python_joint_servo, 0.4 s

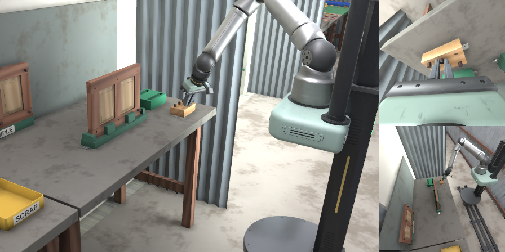R joints 38 57 38 115 -113 33 109, 572 -88 51, 39 -16 -91, 38 92 0, 10. Torso joints 479. Base. Camera -182 1504 690, 39 -83 -39, -89 -44 6
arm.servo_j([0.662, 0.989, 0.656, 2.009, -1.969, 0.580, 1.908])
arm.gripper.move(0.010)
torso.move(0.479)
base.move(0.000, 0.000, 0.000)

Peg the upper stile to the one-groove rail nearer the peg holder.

arm.servo_j([0.665, 0.952, 0.661, 2.019, -1.923, 0.568, 1.878])
arm.gripper.move(0.000)
